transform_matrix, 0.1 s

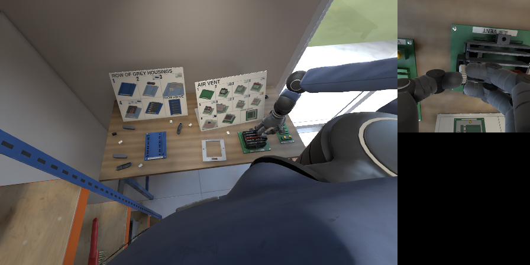R 374 -608 919, -1 0 -100, 34 94 -1, 2, tips 0 -13 158, 15 11 160, -15 11 160. Camera 115 -43 1720, 47 -24 -85, -47 -88 0
matrix: -0.942 0.335 -0.006 0.374 0.335 0.942 -0.004 -0.608 0.005 -0.006 -1.000 0.919; gripper: 0.002; thumb: 0.000 -0.013 0.158; index: 0.015 0.011 0.160; middle: -0.015 0.011 0.160

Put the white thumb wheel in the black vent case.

matrix: -0.942 0.335 0.021 0.373 0.336 0.940 0.062 -0.610 0.001 0.066 -0.998 0.918; gripper: 0.000; thumb: 0.000 -0.011 0.157; index: 0.015 0.009 0.159; middle: -0.015 0.008 0.158
